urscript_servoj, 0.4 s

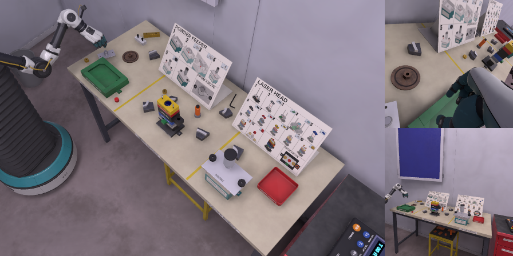R joints 35 20 91 -17 -106 64, 520 -448 178, 12 2 -99, 21 -98 0, 22, tips 15 21 125, 15 72 125, 6 44 75, -10 40 66, -21 39 60. Torso joints 390. Base. Camera -428 -1631 1503, 47 29 -84, 52 -85 0
servoj([0.6126, 0.3404, 1.5847, -0.2932, -1.8429, 1.1173])
rq_move(197)
set_thumb([0.015, 0.021, 0.125])
set_index([0.015, 0.072, 0.125])
set_middle([0.006, 0.044, 0.075])
set_ring([-0.010, 0.040, 0.066])
set_little([-0.021, 0.039, 0.060])
set_torso([0.390])
set_base([0.000, 0.000, 0.0000])

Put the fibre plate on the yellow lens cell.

servoj([0.5900, 0.2060, 1.4986, -0.4832, -1.7980, 1.4422])
rq_move(198)
set_index([0.014, 0.072, 0.125])
set_ring([-0.011, 0.040, 0.066])
set_base([0.000, 0.000, -0.0001])
